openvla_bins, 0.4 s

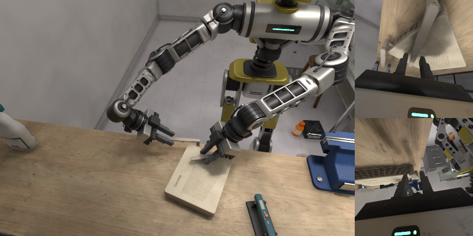R -25 72 780, 78 45 44, 5 -74 67, 30. L 96 129 728, -54 64 55, 19 73 -66, 30. Camera 675, -2 -67 -74

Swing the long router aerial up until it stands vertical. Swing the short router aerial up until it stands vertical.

130 132 132 128 128 128 30 127 131 132 128 129 129 30
